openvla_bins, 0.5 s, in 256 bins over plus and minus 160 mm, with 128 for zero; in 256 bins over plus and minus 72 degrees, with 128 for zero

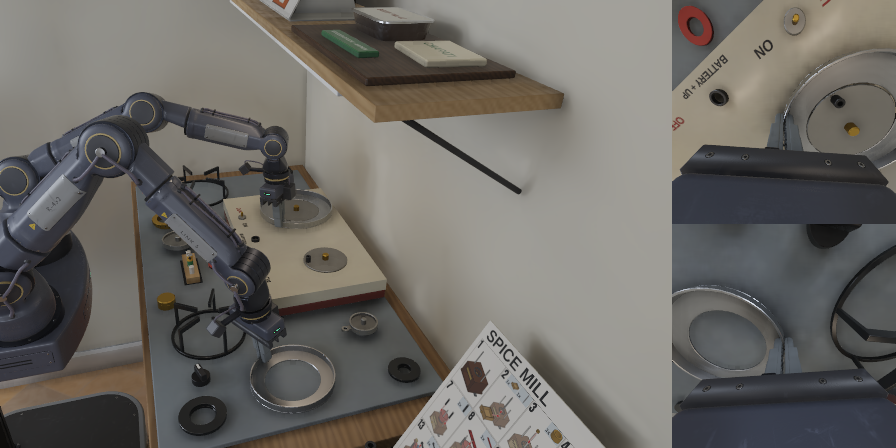R -147 266 1132, 6 80 59, -76 -35 55, 3. L -151 -6 1476, 1 88 48, 35 -45 82, 2. Base. Camera 827, 4 -87 -50

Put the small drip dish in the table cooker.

128 128 128 128 128 128 1 128 129 128 128 128 128 53 128 128 128
